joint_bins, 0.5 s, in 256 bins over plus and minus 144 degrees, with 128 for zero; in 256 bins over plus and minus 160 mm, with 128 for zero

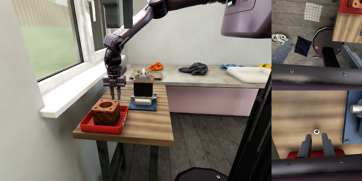R joints 83 12 -126 56 -54 14 49, 576 -143 51, 0 0 -100, -100 -3 0, 22. L joints 144 45 -129 115 -78 33 151, 434 228 399, 0 0 -100, 0 -100 0, 110. Torso joints 838. Base. Camera 369 512 383, 14 -91 -40, -99 -14 -2

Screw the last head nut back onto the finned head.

125 126 127 123 129 129 127 51 128 128 128 128 128 128 128 255 128 128 128 128
